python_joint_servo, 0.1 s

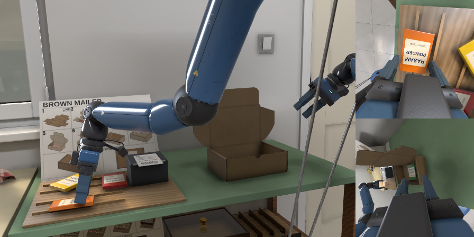R joints 20 -3 116 45 -97 -1, 477 -197 203, 40 60 -69, 3 -77 -64, 40. L joints 40 16 73 -18 -87 47, 394 565 41, -16 27 -95, 98 -5 -18, 82. Torso joints 747. Base. Camera -428 517 376, 95 -27 -17, -28 -96 -4
right.servo_j([0.356, -0.044, 2.020, 0.781, -1.687, -0.021])
right.gripper.move(0.040)
left.servo_j([0.691, 0.287, 1.271, -0.316, -1.514, 0.815])
left.gripper.move(0.082)
torso.move(0.747)
base.move(0.000, 0.000, 0.000)

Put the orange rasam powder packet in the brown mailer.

right.servo_j([0.348, -0.041, 2.018, 0.776, -1.685, -0.014])
left.servo_j([0.695, 0.289, 1.242, -0.315, -1.489, 0.819])
left.gripper.move(0.068)
